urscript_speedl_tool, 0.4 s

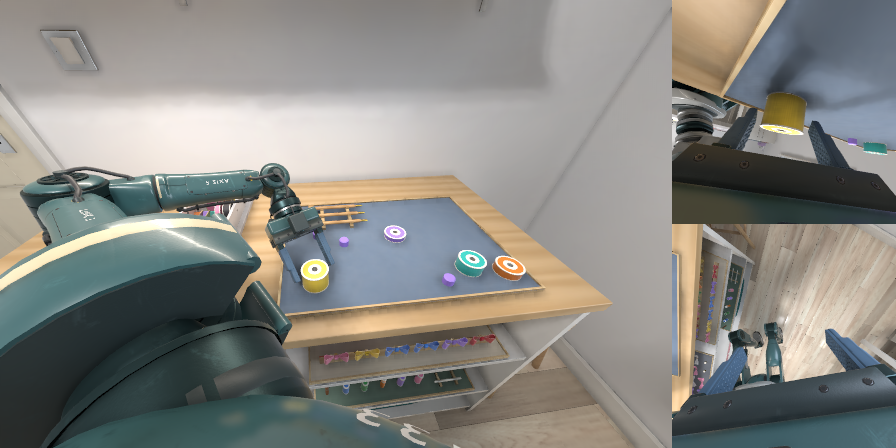R 458 78 -78, 0 100 0, 66 0 -75, 110. L -49 360 323, 43 67 -61, 82 1 58, 72. Base. Head 49 37. Camera 1185, 0 60 80, 100 0 0

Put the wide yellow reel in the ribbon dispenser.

speedl(in_tool([0.000, 0.000, 0.000, 0.00, 0.00, 0.00]), a=5) # right
rq_move(0) # right
speedl(in_tool([0.031, 0.000, 0.029, 0.00, 0.00, 0.00]), a=5) # left
rq_move(87) # left
set_base([0.000, 0.000, 0.000])
set_head([0.00, 0.00])
